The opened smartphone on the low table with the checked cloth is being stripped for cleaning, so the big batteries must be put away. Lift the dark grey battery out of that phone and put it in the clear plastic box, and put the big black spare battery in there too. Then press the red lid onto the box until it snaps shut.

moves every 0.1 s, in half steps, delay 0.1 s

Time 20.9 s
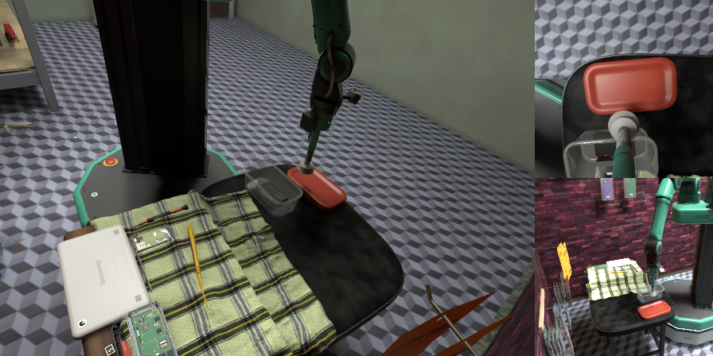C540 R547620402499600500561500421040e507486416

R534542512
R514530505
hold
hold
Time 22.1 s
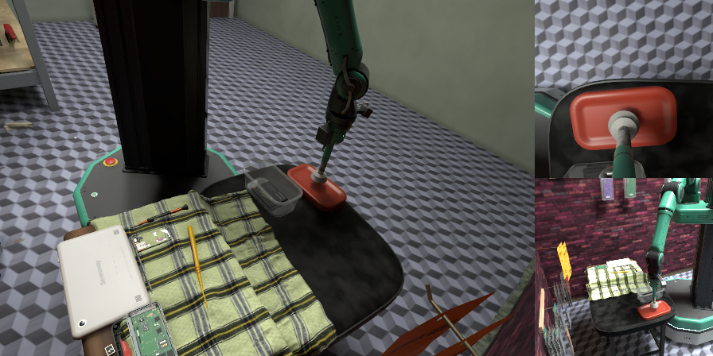C540 R554627404500600500561500421040e508495418

R496528499500498500500
R496536499
R499530498
R500520500499500498500
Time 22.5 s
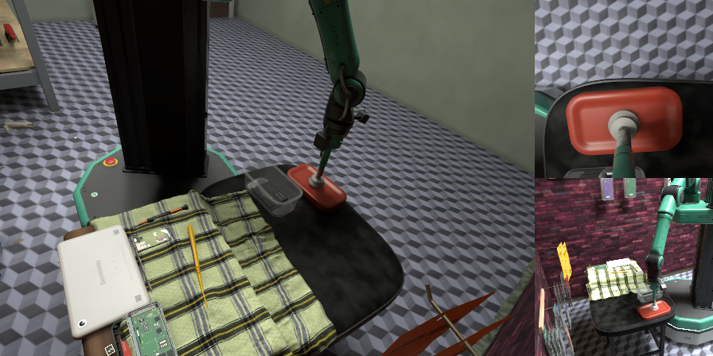C540 R553633404500600500562500422040e508502418

R498512501
hold
hold
hold
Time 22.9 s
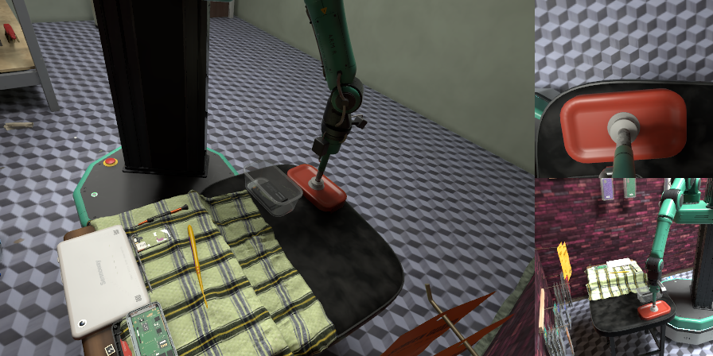C540 R553635404500600500562500422040e507503418

R498500501500500500460
hold
hold
hold
hold
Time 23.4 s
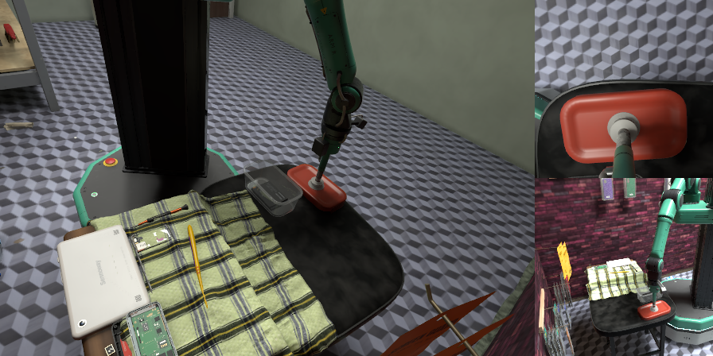C540 R553635404500600500562500422000e507503418

hold
hold
hold
hold
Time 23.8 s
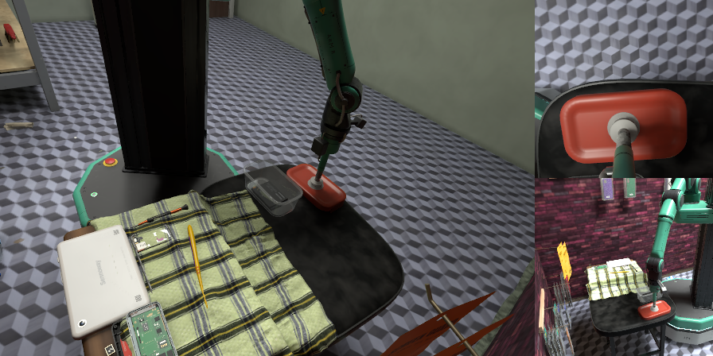C540 R553635404500600500562500422000e507504418

hold
hold
hold
R501502498
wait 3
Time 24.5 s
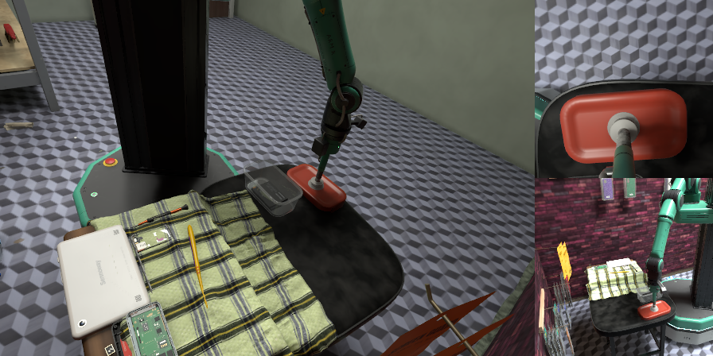C540 R553635404500600500562500422000e507504418

R502480499
R502454499
R502424499
R493410498
R470416487
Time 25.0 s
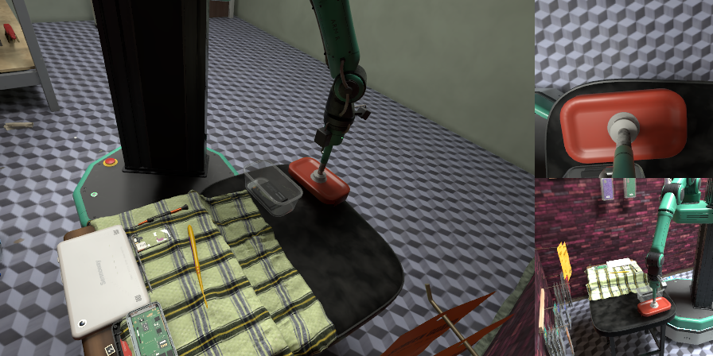C540 R554624404501600500562499422000e508489418

R438438477
R414468471
R402490466
R398504465
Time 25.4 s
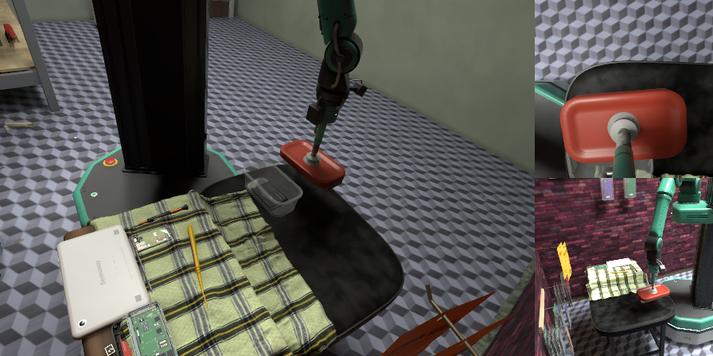C540 R539613399501600500562500422000e501475412

R409508468
R434516478
R463524487
R484518494
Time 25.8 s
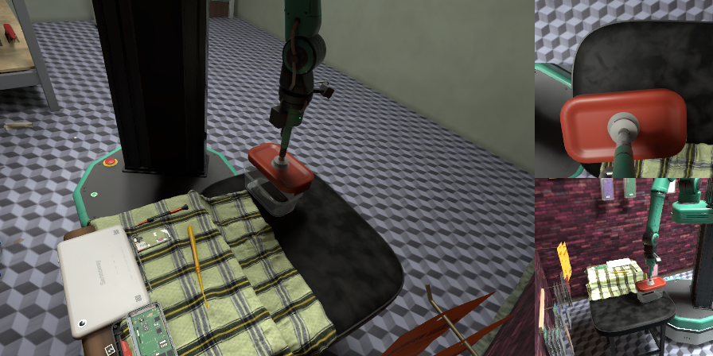C540 R523615394501600500562500422000e497473407

hold
R499500498500502500500
hold
hold
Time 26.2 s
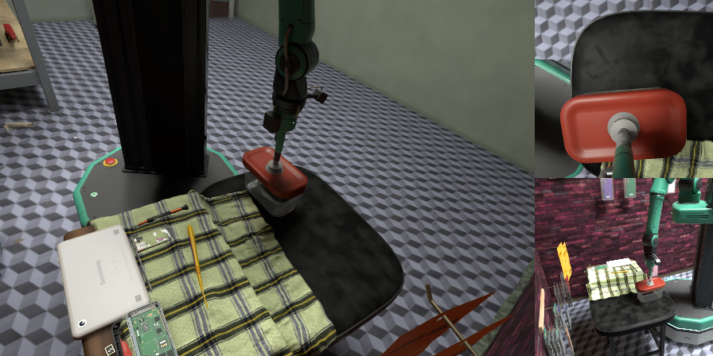C540 R521617394500600500562500421000e497474407

R500506500
R500510500
R500512500
R500510500
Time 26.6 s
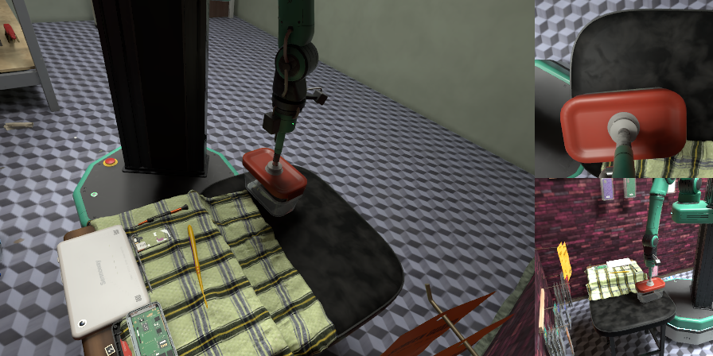C540 R521618394500600500561500421000e497476407

R499512498502500499500
R498512499503500497500
R497512497503500495500
R497510497506500492500
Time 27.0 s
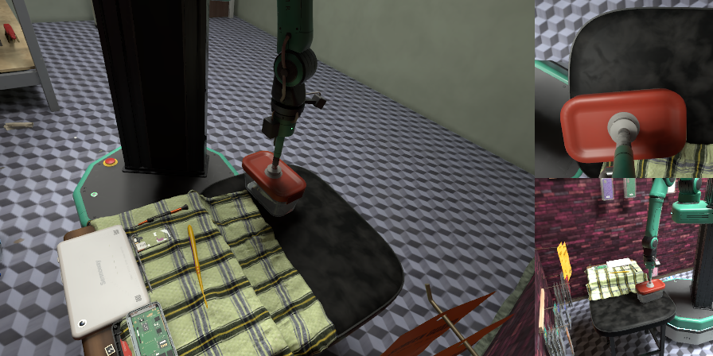C540 R521621394501600502561500421000e497478405

R497508497508500492500
R499508496508500490500
R499508498506500492500
R502506501
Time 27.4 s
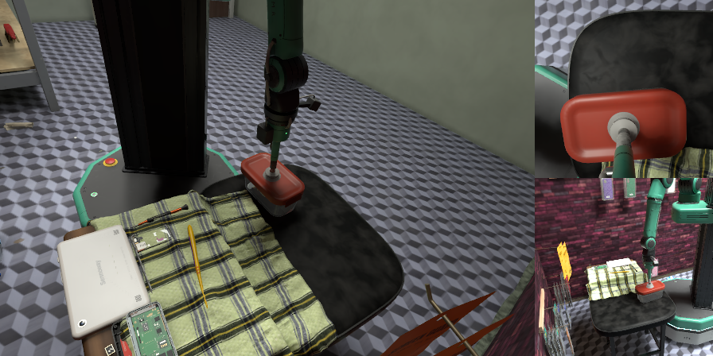C540 R520623393508600506561500421000e493480403

R507502504
R507502504499500502500
R505504503495500505500
R503506503492500510500
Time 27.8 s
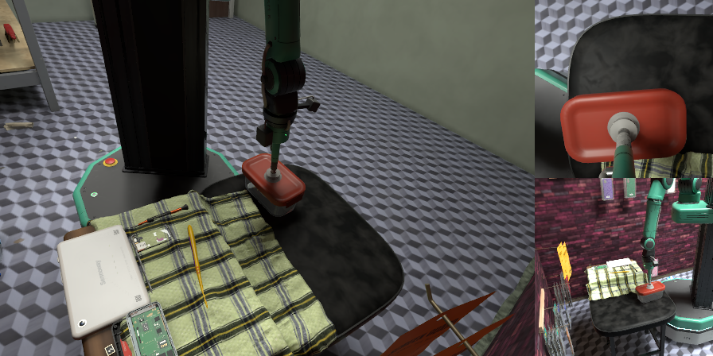C540 R522623394507600506561500421000e495480404

R502508501491500513500
R502510499492500510500
R500510500
R500506500
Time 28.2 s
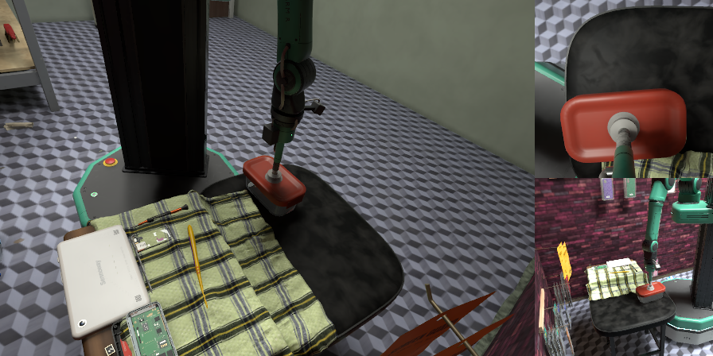C540 R522625394500600500562500421000e500481406

R499500498
hold
hold
hold
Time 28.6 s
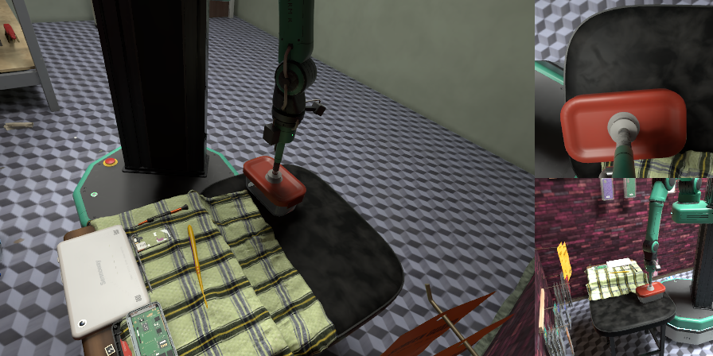C540 R522625394500600500562500421000e500481406

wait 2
R496506501
R494512502
R491520504502500499500
R489528505
R485534506
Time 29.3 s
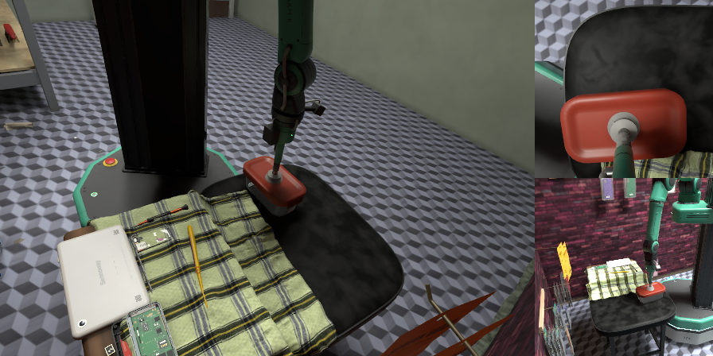C540 R522625394501600500561500421000e500482406

R483540507
R482544509
R480544509
R480540509
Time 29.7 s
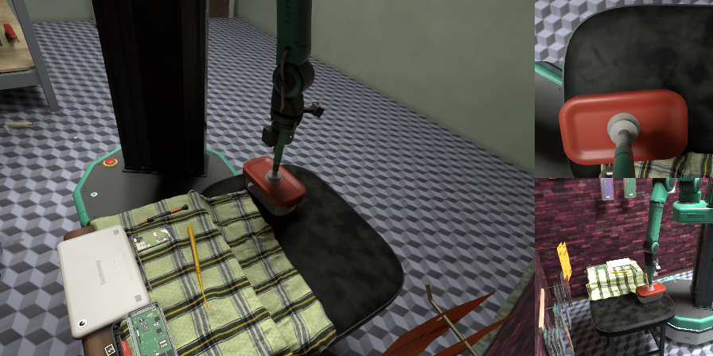C540 R522626394501600500561499421000e500483406

R480538509
hold
hold
R485526506
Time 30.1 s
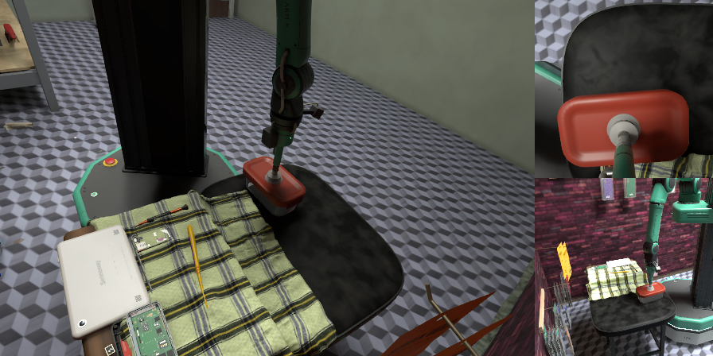C540 R522627394501600500561499421000e500484406

R491514504
R494504502
R498496501
R500492500
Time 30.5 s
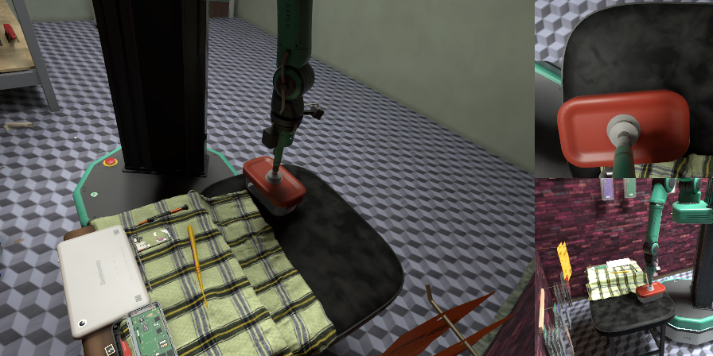C540 R522627394500600501562500421000e500483406

R503490497
hold
hold
R500498500
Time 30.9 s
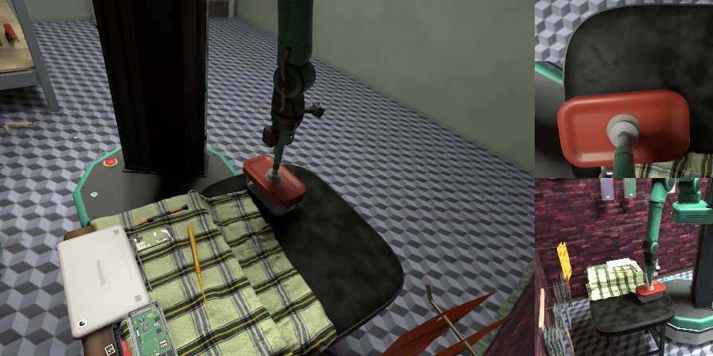C540 R522626394500600501561501421000e500482406

hold
R500500500
R499506498
R499510498500500500530
R499508498
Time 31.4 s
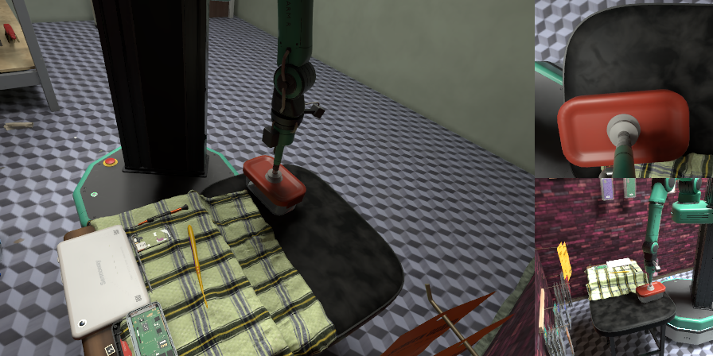C540 R522627394500600501561501421000e500483406

hold
hold
R498498501
R498486501
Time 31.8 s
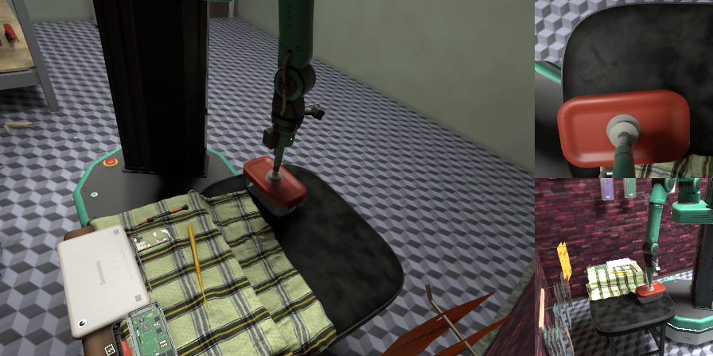C540 R522627394500600501561500421040e500483406

R498472501
R498446501
R496422499
R498406499
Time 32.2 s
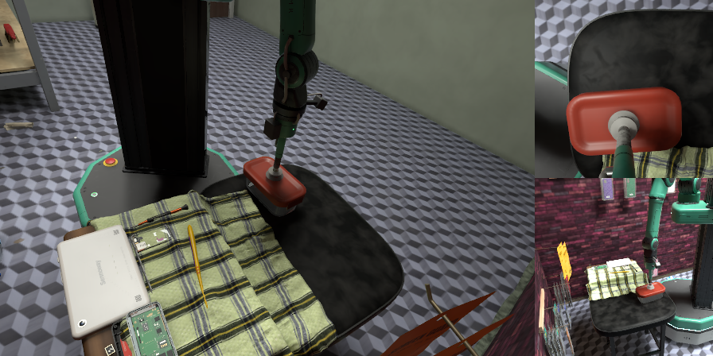C540 R522616394501600501561500421040e498473407

R498406501
R500426500
R498454501
R498478501
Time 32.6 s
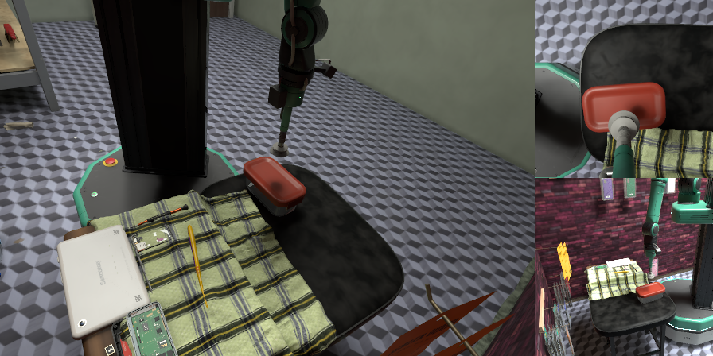C540 R522601394501600501561500421040e494459409

hold
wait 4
R498498501
R496498501
hold
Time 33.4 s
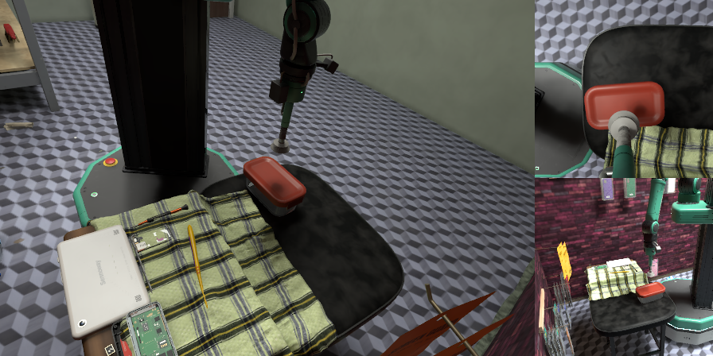C540 R522600394500600501561501421040e493458409

hold
hold
hold
hold
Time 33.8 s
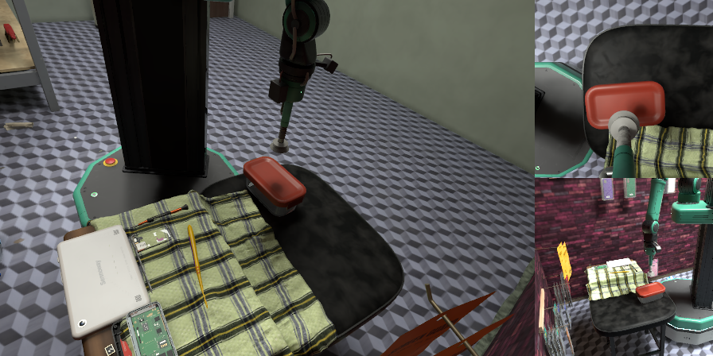C540 R522600394500600501561501421040e493458409

hold
hold
hold
hold
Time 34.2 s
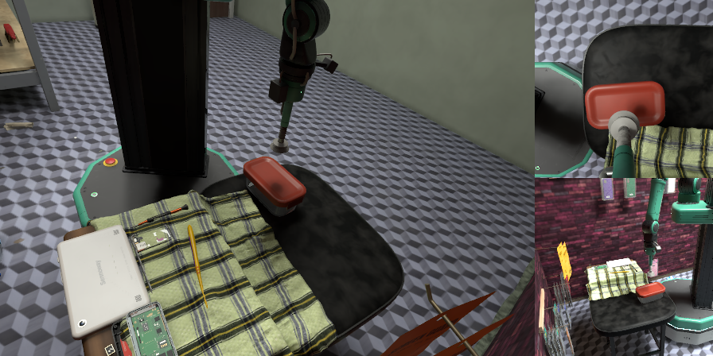C540 R522600394500600501561501421040e493458409

done
